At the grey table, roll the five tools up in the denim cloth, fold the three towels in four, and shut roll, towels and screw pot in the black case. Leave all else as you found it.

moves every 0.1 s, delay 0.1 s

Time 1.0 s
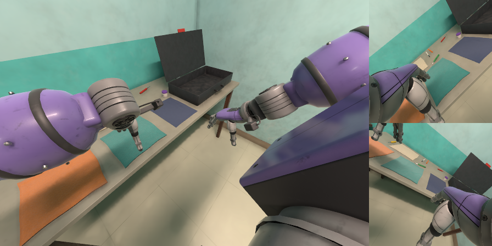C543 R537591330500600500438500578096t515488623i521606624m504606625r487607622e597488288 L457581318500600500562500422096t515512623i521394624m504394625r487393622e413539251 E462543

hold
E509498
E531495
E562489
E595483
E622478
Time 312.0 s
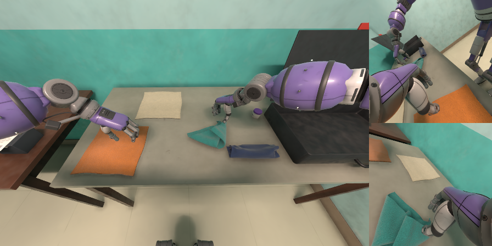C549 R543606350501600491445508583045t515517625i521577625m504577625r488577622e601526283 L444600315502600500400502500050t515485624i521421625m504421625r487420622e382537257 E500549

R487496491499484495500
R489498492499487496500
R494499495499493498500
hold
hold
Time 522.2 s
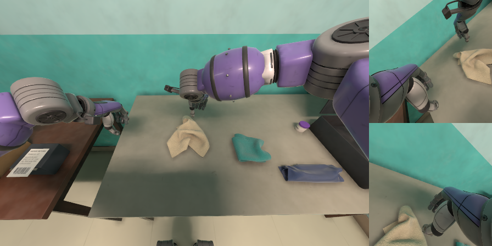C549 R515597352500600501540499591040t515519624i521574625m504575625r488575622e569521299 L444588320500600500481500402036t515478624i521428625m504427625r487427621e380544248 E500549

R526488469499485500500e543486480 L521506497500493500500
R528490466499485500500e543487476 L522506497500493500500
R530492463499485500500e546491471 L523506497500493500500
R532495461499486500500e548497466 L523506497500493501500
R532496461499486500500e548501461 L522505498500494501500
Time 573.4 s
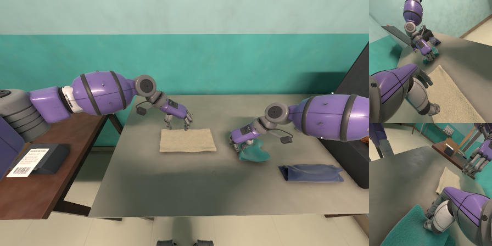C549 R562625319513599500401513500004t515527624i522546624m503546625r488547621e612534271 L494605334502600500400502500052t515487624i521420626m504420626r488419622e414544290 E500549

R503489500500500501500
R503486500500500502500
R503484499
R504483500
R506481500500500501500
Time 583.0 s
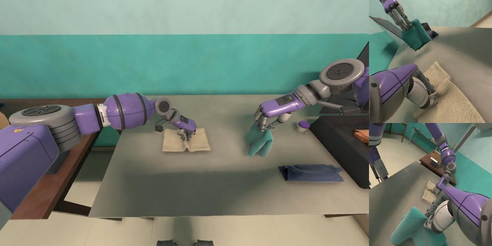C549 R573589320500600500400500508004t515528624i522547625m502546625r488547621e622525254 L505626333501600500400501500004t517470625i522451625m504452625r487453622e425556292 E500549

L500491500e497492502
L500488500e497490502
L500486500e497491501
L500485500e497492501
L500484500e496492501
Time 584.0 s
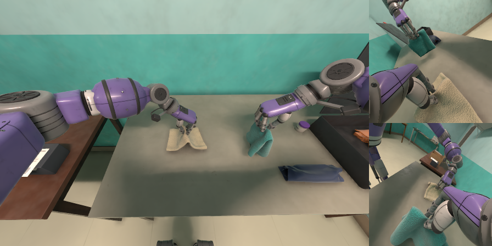C549 R573589320500600500400500508004t515528624i522547625m502546626r488547621e622525254 L504610333501600500400501500004t517470625i522451625m504452626r487453622e421546293 E500549

L498476499499499500500e495487500
L498476499499497500500
L498477498500496500500
L497476498500496501500
L496476497500496501500
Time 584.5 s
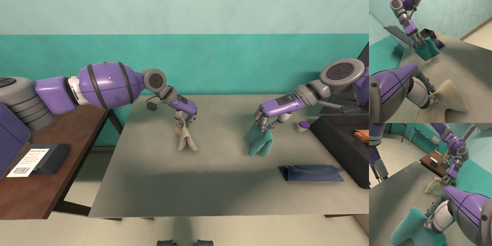C549 R573589320500600500400500508004t515528624i522547625m502546625r488547621e622525254 L503597332501600500400501496004t517470625i522451625m504452626r487453622e418539293 E500549

L497478496500496500500
L499488498
L499496500
hold
L500500500
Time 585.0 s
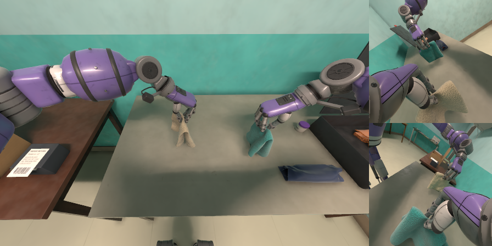C549 R573589320500600500400500508004t515528624i522547625m502546625r488547621e622525254 L502589331500600500400500491004t517470625i522451625m504452626r487453622e415535292 E500549

hold
hold
hold
hold
hold
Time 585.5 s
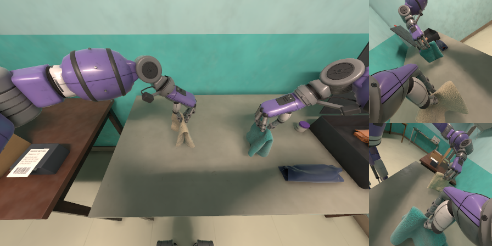C549 R573589320500600500400500508004t515528624i522547625m502546625r488547621e622525254 L502589331500600500400500491004t517470625i522451625m504452626r487453622e415535292 E500549

hold
hold
hold
hold
hold
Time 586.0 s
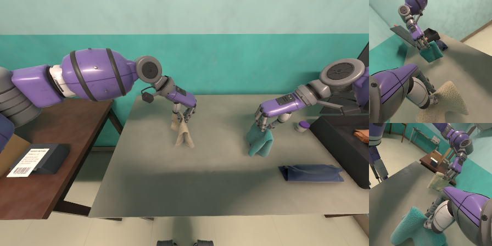C549 R573589320500600500400500508004t515528624i522547625m502546625r488547621e622525254 L502589331500600500400500491004t517470625i522451625m504452626r487453622e415535292 E500549

hold
hold
hold
hold
hold
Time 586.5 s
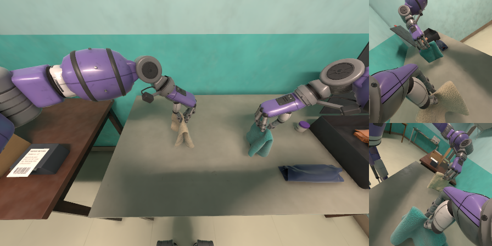C549 R573589320500600500400500508004t515528624i522547625m502546625r488547621e622525254 L502589331500600500400500491004t517470625i522451625m504452626r487453622e415535292 E500549

hold
hold
hold
hold
hold
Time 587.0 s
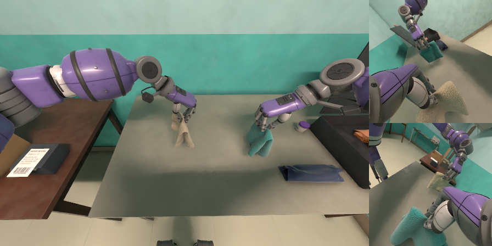C549 R573589320500600500400500508004t515528624i522547625m502546625r488547621e622525254 L502589331500600500400500491004t517470625i522451625m504452626r487453622e415535292 E500549

hold
hold
hold
hold
hold
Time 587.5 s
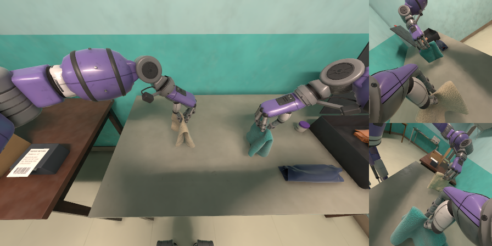C549 R573589320500600500400500508004t515528624i522547625m502546625r488547621e622525254 L502589331500600500400500491004t517470625i522451625m504452626r487453622e415535292 E500549

hold
hold
hold
R506494500500507500500 L503493498500493501500
R512488500500514499500 L506487496499486501500e499482500
R514485499500516499500 L508485495499484501500
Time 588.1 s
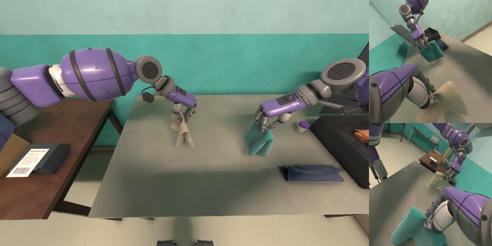C549 R574588320500600500401500513004t514528624i522547625m502546626r488547621e622525252 L502588331500600500401500487004t517470625i522451625m504452626r487453622e415534292 E500549

R514485499499517499500 L507486495499483502500
R514486499499517499500 L507487495499483502500
R514487499500516500500 L507486496500484501500
R514488499500516500500 L507487495500484501500
R514489499500516499500 L507489495499484502500
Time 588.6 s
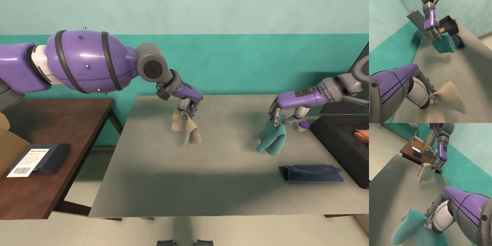C549 R582580319501600499409501542004t513528624i522547624m502547626r488547621e625526242 L506580328498600498409497458004t516470625i522451625m504451626r487452622e416524293 E500549

R514489499499516499500 L508489495499484502500e510483503
R514489499499516499500 L508489495499483501500
R514490499500516499500 L508491495499483501500
R514491499500516499500 L508491495499484501500
R514492499499516499500 L507492495499485501500
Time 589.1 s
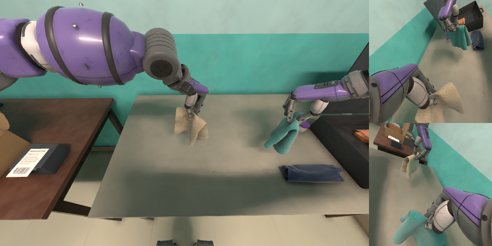C549 R590574319502600498426503568004t512528624i522546624m502547626r488547621e627528234 L510574325496600496427494432004t515470625i522451625m504451626r487452622e421516294 E500549

R514492498499517499500 L508492494499485501500
R514493498499517500500 L508493494499485501500
R514493498500516500500 L508492494500485500500t504465486
R514493498500516499500 L508493495500485500500e515489503
R514493498499516499500e500501495 L508493494499485501500e517487502
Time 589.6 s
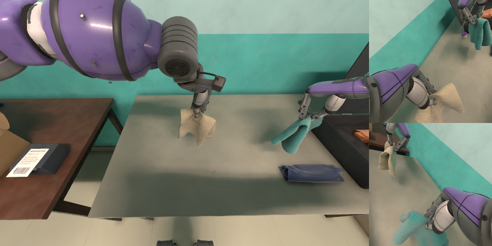C549 R597570318502600496450504587004t510528624i522546624m502547626r488547621e628530229 L514570322496600493448492415004t514470625i522451625m504451626r487452622e428512296 E500549

R514494497499516500500e500505494 L508494494499485501500e518488503
R514495497499516500500t508535487e499506494 L508495494499485500500
R514494497499517499500 L508494494500485500500
R514495497499516499500 L508495494499485501500
R514496497499516499500t509536487m503490494 L508496494499485501500
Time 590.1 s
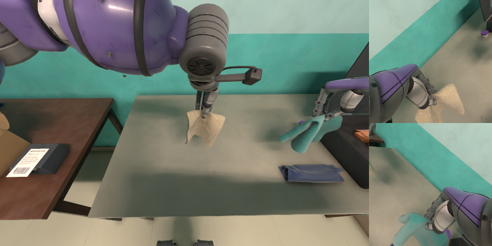C549 R605567316501600494479506598004t509528624i521546624m502547626r488547621e628532225 L519567319498600491475491404004t513471625i522451625m504451626r487452622e438506297 E500549

R513497497499515500500 L508496494499486500500
R508498499500509500500 L504498497500492500500
L501500499
R500500500
hold
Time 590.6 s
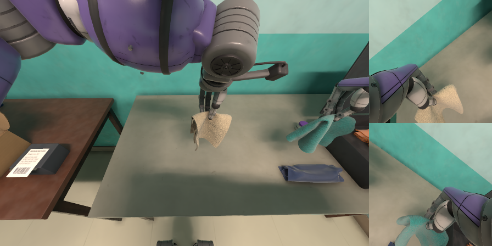C549 R610565315500600493500507600003t508529624i522546624m503549626r488548622e628532223 L522565317499599490493490401004t512471625i522452625m504451626r487452622e445504297 E500549

Rt510535486
hold
hold
R500500500500501500500
hold
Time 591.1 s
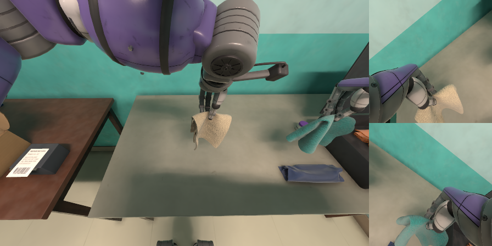C549 R610565315500600493499507600003t508529624i522546624m503549626r488548622e628532223 L522565317499599490493490401004t512471625i522452625m504451626r487452622e445504297 E500549

hold
hold
hold
hold
hold
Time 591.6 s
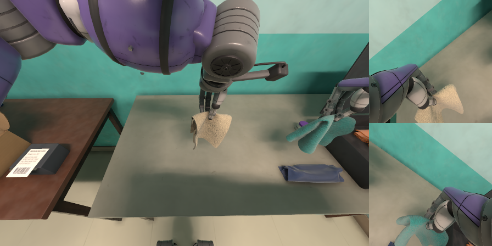C549 R610565315500600493500507600003t508529624i522546624m503549626r488548622e628532223 L522565317499599490493490401004t512471625i522452625m504451626r487452622e445504297 E500549

hold
hold
hold
hold
hold
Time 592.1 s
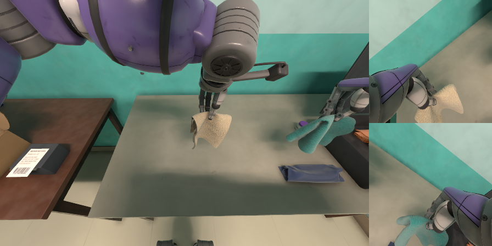C549 R610565315500600493500507600003t508529624i522546624m503549626r488548622e628532223 L522565317499599490493490401004t512471625i522452625m504451626r487452622e445504297 E500549

hold
hold
hold
hold
hold
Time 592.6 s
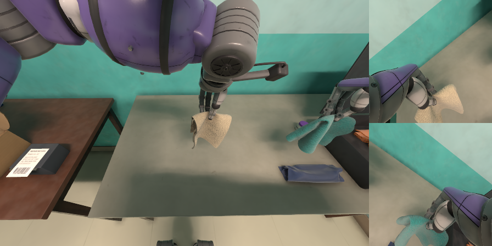C549 R610565315500600493500507600003t508529624i522546624m503549626r488548622e628532223 L522565317499599490493490401004t512471625i522452625m504451626r487452622e445504297 E500549

hold
hold
hold
hold
hold
